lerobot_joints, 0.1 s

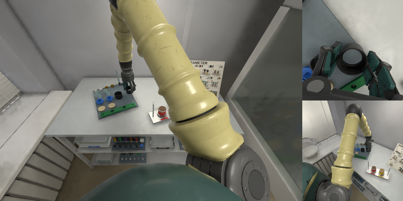R joints 128 5 -12 92 12 -36 48, 799 -381 92, 1 0 -100, -93 -35 -1, 58. Torso joints 705. Head -39 45. Camera 114 -51 706, 55 -44 -71, -63 -78 0
{"j1.pos": 127.6, "j2.pos": 5.5, "j3.pos": -12.3, "j4.pos": 92.0, "j5.pos": 11.6, "j6.pos": -35.6, "j7.pos": 48.1, "grip.pos": 52, "t1.pos": 705.3, "pan.pos": -38.8, "tilt.pos": 45.4}

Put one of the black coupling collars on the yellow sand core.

{"j1.pos": 132.4, "j2.pos": 8.0, "j3.pos": -12.7, "j4.pos": 98.8, "j5.pos": 7.6, "j6.pos": -33.1, "j7.pos": 40.8, "grip.pos": 43, "t1.pos": 705.1, "pan.pos": -38.7, "tilt.pos": 45.3}
